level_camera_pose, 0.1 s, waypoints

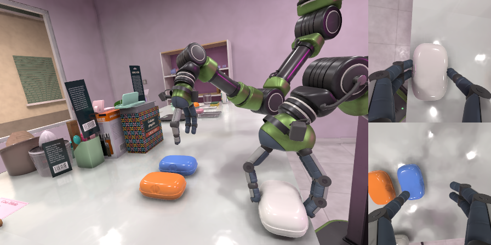R -19 166 544, -9 100 3, 42 0 91, 80, tips 0 -49 145, 12 48 147, -12 48 147. L 145 227 282, -25 90 -36, -92 -10 39, 65, tips 0 42 145, 12 -40 147, -12 -40 147. Camera 264, -3 23 97, 99 12 0
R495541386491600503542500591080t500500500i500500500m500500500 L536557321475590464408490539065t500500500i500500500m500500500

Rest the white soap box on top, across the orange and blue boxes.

R505539405492600504544500590081t500499500 L530542326475590464408490539051t500489499i500510499m500510499
